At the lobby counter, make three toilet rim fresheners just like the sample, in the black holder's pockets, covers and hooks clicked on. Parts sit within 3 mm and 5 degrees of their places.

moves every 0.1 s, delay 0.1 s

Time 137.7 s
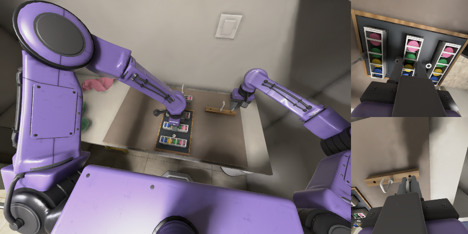C559 R584641349500600500599500483012e619579273 L500648323500600500483500401035e448529305 E509559

R486482493e500495501
R470482486e499496502
R454489479
R440497473
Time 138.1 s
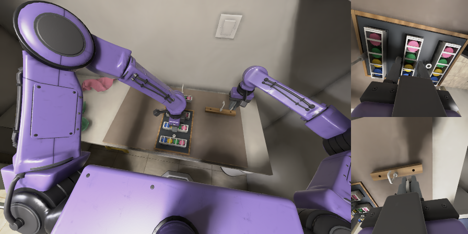C559 R578636346500600500599500483012e620577273 L500648323500600500483500401044e448529305 E509559

R433500470e489495514 L500499500
R430500469e485496518 L500491500
R429500468e481497521 L498481500
R428500467e475498525 L489475504
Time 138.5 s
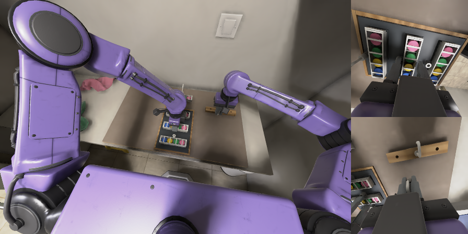C559 R555635336500600500599500483012e617575277 L500645323500600500483500401044e448528305 E509559

R428500467e471496527 L478473508500500500540
R428500467e467498528 L465471514500500500540
R429500468e462496529 L456466518500500500540
R429500468e456496529 L451462521500500500517
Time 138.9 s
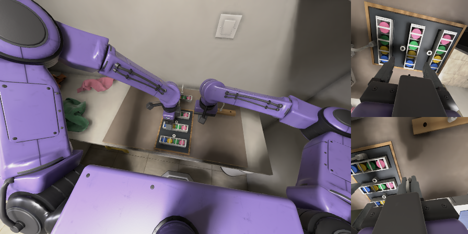C558 R534636327500600500599500483012e607574286 L494638325500600500483500401077e439524302 E509559

R430500469e452495528 L448462521
R437499471e452496524 L446470522
R446501475e457498519 L443482523
R461504482e468501512 L439492525
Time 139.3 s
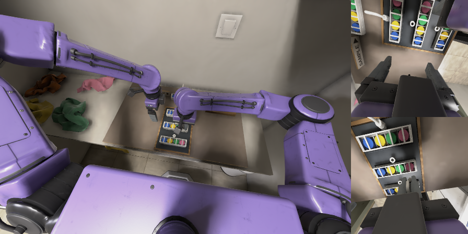C558 R508636315500600500599500483012e591572296 L475625333501600500483500401094e420521295 E509559

R474507488e477503508 L439497526
R486508494e487504504 L444501524
R493507497e493504502 L452503520
R498504499e498503500 L464506514
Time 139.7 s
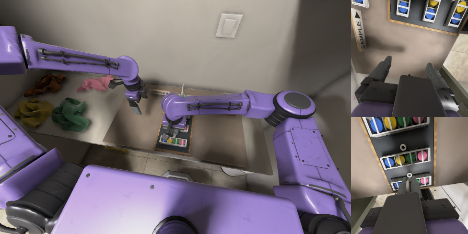C559 R499637310500600500599500483012e582572299 L455623341501600500483500401094e406525290 E509559

Re500502500 L475508510
L485508506
L492506504
hold
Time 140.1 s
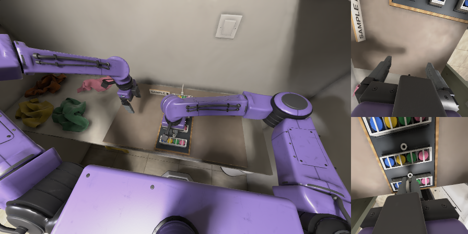C559 R498639310500600500599500483012e581574299 L446626345500600500483500401094e400528289 E509559

hold
L500500500
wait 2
R500508500
R501514500
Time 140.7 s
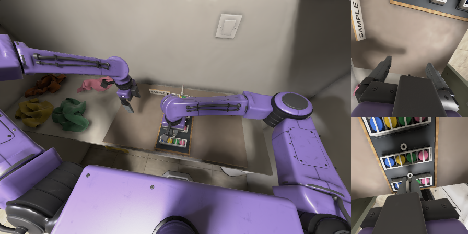C559 R498639310500600500599500483012e581574299 L446626345500600500483500401094e400529289 E509559

R501516500
R501511500
R500508500
R500508500e498507500
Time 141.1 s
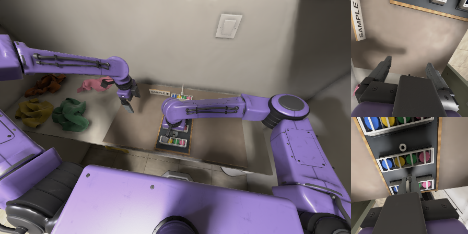C559 R499644310500600500599500483012e581576299 L446626345500600500483500401094e400529289 E509559

R500509499e498508500
R500510500e500510499
R500507500
hold
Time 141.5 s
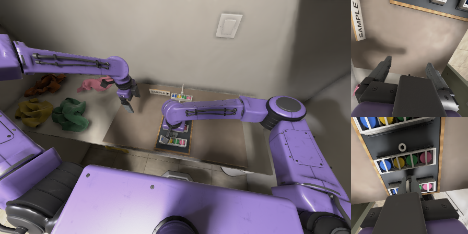C559 R499646310500600500599500483012e581578299 L446626345500600500483500401094e400529289 E509559

hold
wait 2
R501506500
R501509500
R501511500
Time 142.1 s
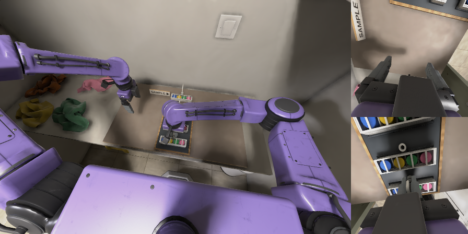C558 R499647310500600500599500483012e581579299 L446627345500600500483500401094e400529290 E509559

R501514500
hold
R500512500
R500506500
R500501500
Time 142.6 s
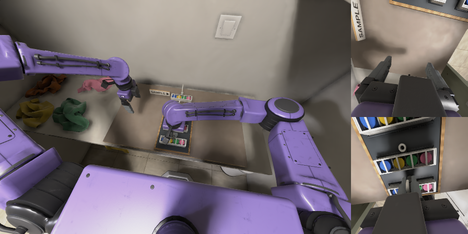C558 R498647311499600500599501483012e581579300 L446627346500600500483500401094e400529290 E509559

R500499500
hold
hold
R500499499
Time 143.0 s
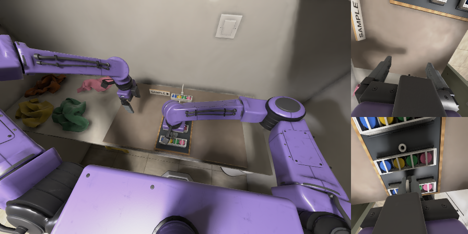C559 R499647310500600500599500483012e581578299 L446627345500600500483500401094e400529289 E509559

hold
hold
hold
R500498500
hold
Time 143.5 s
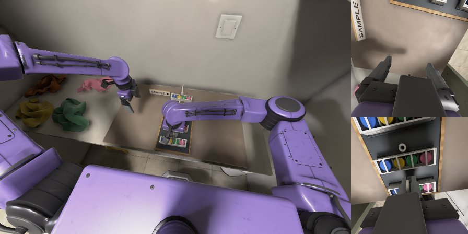C559 R499647310500600500599500483012e581578299 L446627345500600500483500401094e400529289 E509559

hold
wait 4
R500501499
R500502499
hold
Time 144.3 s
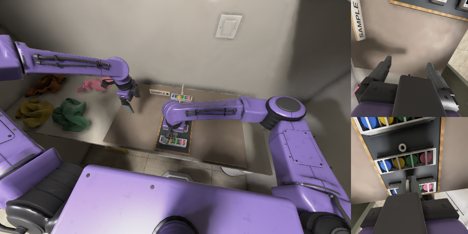C559 R499646310500600500599500483012e581578299 L446627345500600500483500401094e400529290 E509559

R500502500500500500514
Re499503500
hold
hold
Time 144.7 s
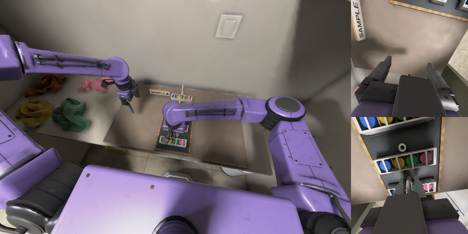C559 R499647310500600500599500483025e581578299 L446627345500600500483500401094e400529289 E509559

R501498500
R501490500
R500479500e502490500
R500467500e501481501
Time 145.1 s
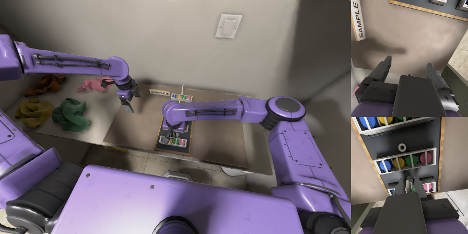C559 R499646310500600500599500483026e581578299 L446626345500600500483500401094e400529289 E509559

R501458500500500500504e501476500
R507452504e509471497
R517451510e515471494
R536466521e528484489
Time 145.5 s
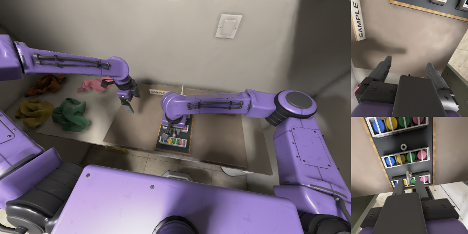C559 R499633310500600500599500483030e582571299 L446626345500600500483500401094e400529289 E509559

R552482530e539494484
R564496537e545507480
R569500540e545510477
R569500540e539508477
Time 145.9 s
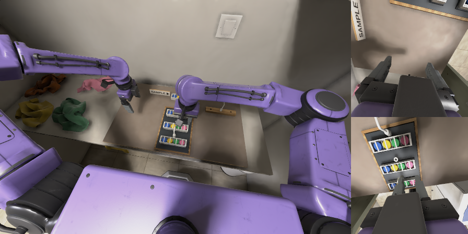C558 R514624319499600500599501483030e595567294 L446626345500600500483500401094e400529290 E509559

R569501540e533508478
R568500539e530507478
R568500540e524508481
R568500540e519507484
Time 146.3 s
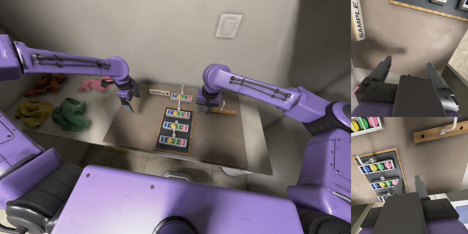C559 R537624333499600500599501483030e607570286 L446626345500600500483500401094e400529289 E509559

R567501539e514507488
R561500536e509505491
R551501530e505505495
R533507520
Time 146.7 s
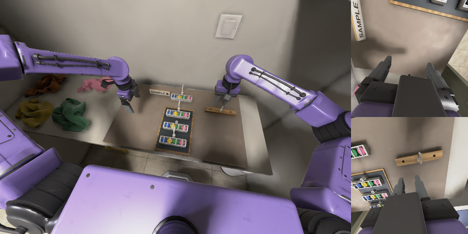C559 R560625347499600499599501483030e613573281 L446626345500600500483500401094e400529289 E509559

R516514510
R505515503
R500512500
hold
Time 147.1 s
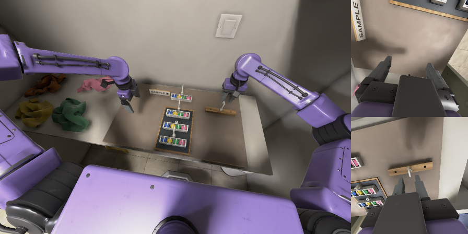C559 R569628352499600499599500483030e613574281 L446626345500600500483500401094e400529289 E509559

hold
hold
hold
hold
R500514499
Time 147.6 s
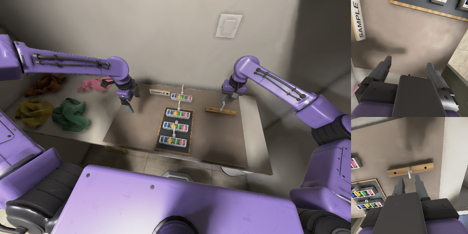C559 R569629352500600500599500483030e614575281 L446626345500600500483500401094e400529289 E509559

R500527499
R501539499e499519499
R501540500e499520498
R500535500e498518499
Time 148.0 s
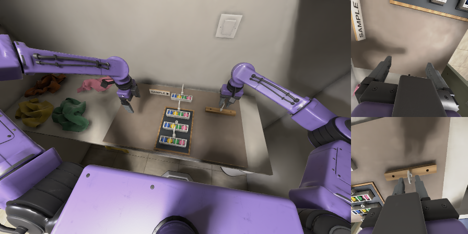C559 R569638351500600500599500483030e613578281 L446626345500600500483500401094e400529289 E509559

R500526500e498512500
R499517499e498508501
R500510499500500500470
hold
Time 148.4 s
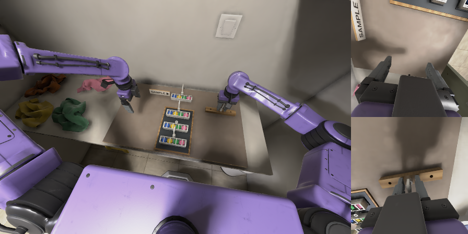C559 R569647351500600500599500483025e613583280 L446626345500600500483500401094e400529289 E509559

R500502500
hold
R500501500
R500497500
R500492500
R500484500
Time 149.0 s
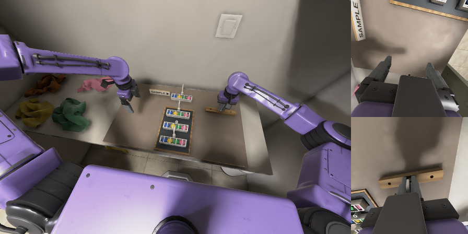C558 R569647351500600500599500483011e613583280 L446626345500600500483500401094e400529290 E509559

R498477499
R487474496
R474475492e496490505
R455482487e489494511
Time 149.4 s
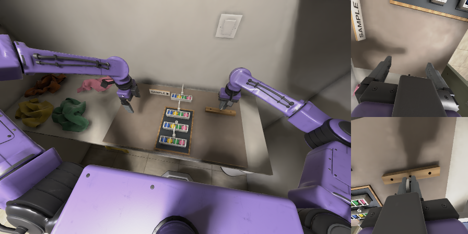C559 R568641351500600500599500483011e613580281 L446626345500600500483500401094e400529289 E509559

R441488483e483495516
R432494480e477496520
R430497479e474496521
R429499478e468498523
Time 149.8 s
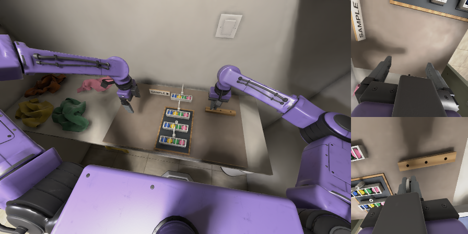C559 R550636346500600500599500483011e608578285 L446626345500600500483500401094e400529289 E509559

R429500478e465496523
R428500478e460497523
R430501479e457496522
R436501481e459499518
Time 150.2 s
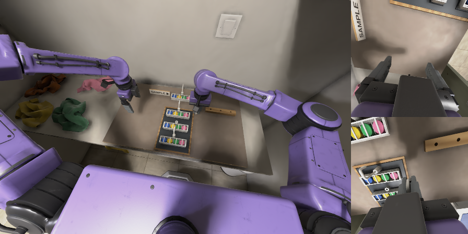C559 R526636339500600500599500483011e596576293 L446626345500600500483500401094e400529289 E509559

R446502484e463500514
R460504488e470502510
R473508492e479505506
R484508495
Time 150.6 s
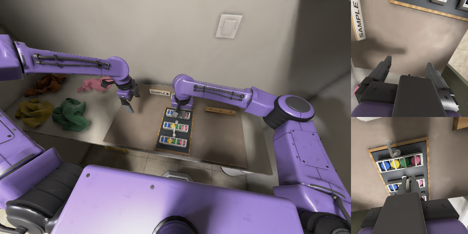C559 R507637333500600499599500483011e583576299 L446626345500600500483500401094e400529289 E509559

R491506497
hold
hold
hold
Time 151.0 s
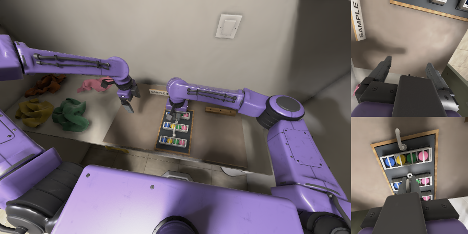C559 R502639331500600500599500483011e579578300 L446627345500600500483500401094e400529289 E509559

R500500500
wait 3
R500507499
R500514499
R500516499
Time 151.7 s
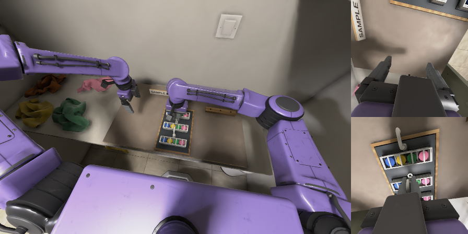C559 R502640331500600500599500483011e579578300 L446627345500600500483500401094e400529289 E509559

R500511500501500500500
R500508500
R500508500
R500510500
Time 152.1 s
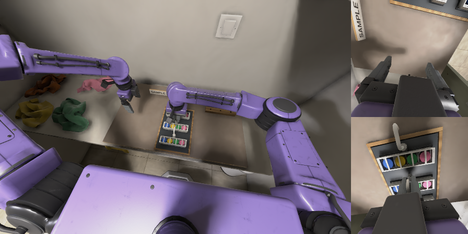C559 R502644331500600500599500483011e579580300 L446627345500600500483500401094e400529289 E509559

R500513500e500509499
R500511501e500509499
hold
hold
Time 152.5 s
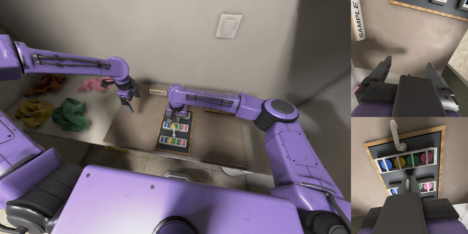C559 R502646331500600500599500483011e579581299 L446626345500600500483500401094e400529289 E509559

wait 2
R500506500
R500509500
R500511500
R500514500
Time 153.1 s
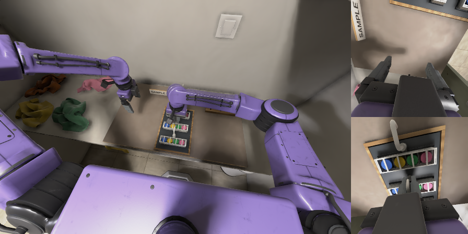C558 R502646332500600501599500483011e579582300 L446626345500600500483500401094e400529290 E509559

hold
R500512501
R500507501
R500501501
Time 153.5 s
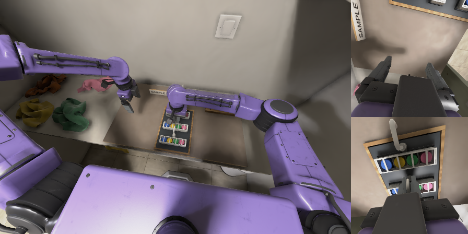C558 R502647332500600501599500483011e579582300 L446626346500600500483500401094e400529291 E509559

R500499500
hold
R500499500
R500499500500500500500e499503500
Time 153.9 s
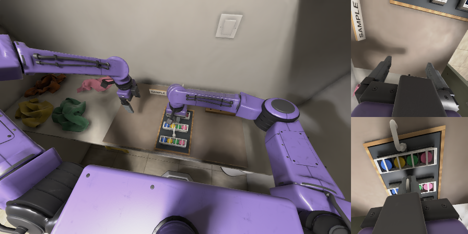C559 R502646331500600500599500483011e579581299 L446626345500600500483500401094e400529289 E509559

hold
hold
hold
R500498500
hold
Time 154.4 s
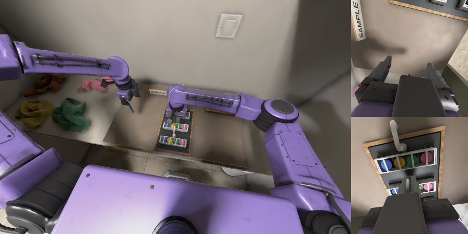C559 R502646331500600500599500483011e579581299 L446626345500600500483500401094e400529289 E509559

R500498500
hold
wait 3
R500501500
R500503500
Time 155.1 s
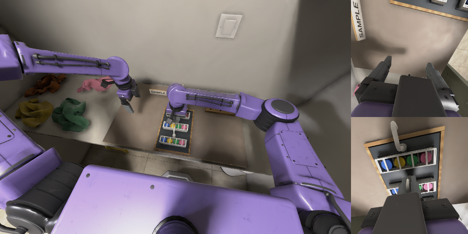C559 R502646331500600500599500483011e579581299 L446626345500600500483500401094e400529289 E509559

hold
R500502500500500500515
hold
hold
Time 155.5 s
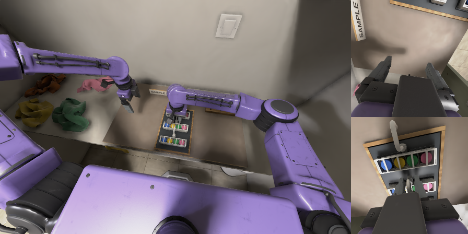C559 R502647331500600500599500483026e579581299 L446626345500600500483500401094e400529289 E509559

hold
R500498499
R500490499
R500480500
R500467500e502484501
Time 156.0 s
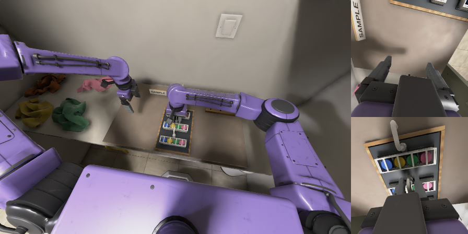C559 R502645331500600500599500483026e579581299 L446626345500600500483500401094e400529289 E509559

R500458500e502477501
R500445500e501469500
R504438498500499500540e503463499
R520449490500496500540e521472493
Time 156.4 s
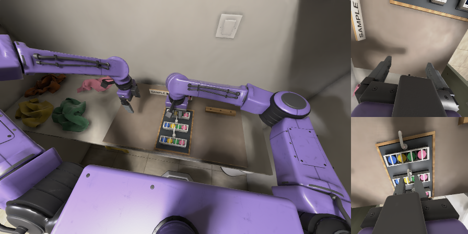C559 R502630331500600500599500483026e580574300 L446626345500600500483500401094e400529289 E509559

R540469479500493500540e541483485
R558488470499490500514e559496476
R566496467499489500500e564503469
R562500468499490499500e558506467
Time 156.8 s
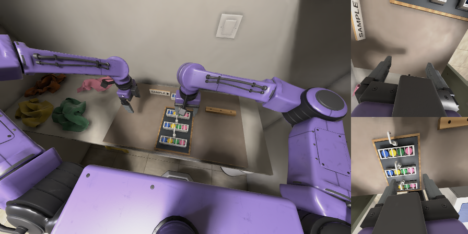C559 R515619325499600501600501491070e591566296 L446626345500600500483500401094e400529289 E509559

R553501472499491499500e547505468
R538504479499494499500e534504474
R525506486499496499500e522506482
R513507493e511506491
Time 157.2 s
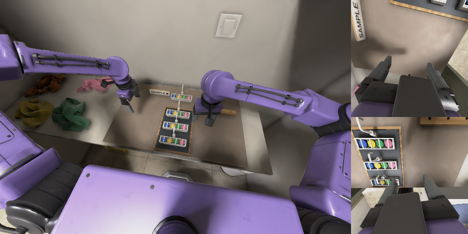C558 R532619316500600501600500501070e609568285 L446626345500600500483500401094e400529289 E509559

R506507497e505504496
R502505500500499500500
hold
hold
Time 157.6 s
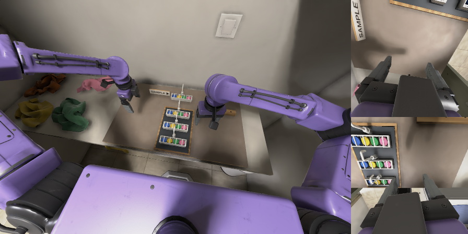C559 R534621315500600500600500502070e612569282 L446626345500600500483500401094e400529289 E509559

hold
hold
hold
hold
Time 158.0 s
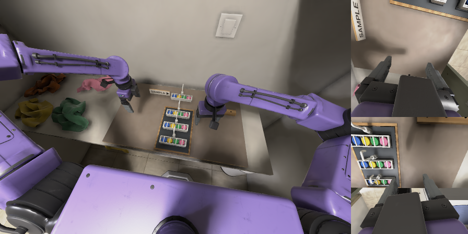C559 R534621315500600500600500503070e612569282 L446626345500600500483500401094e400529289 E509559

hold
hold
hold
hold
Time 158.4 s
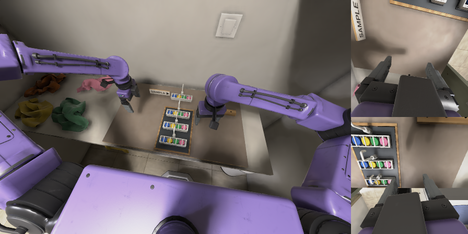C559 R534621315500600500600500503070e612569282 L446626345500600500483500401094e400529289 E509559

done
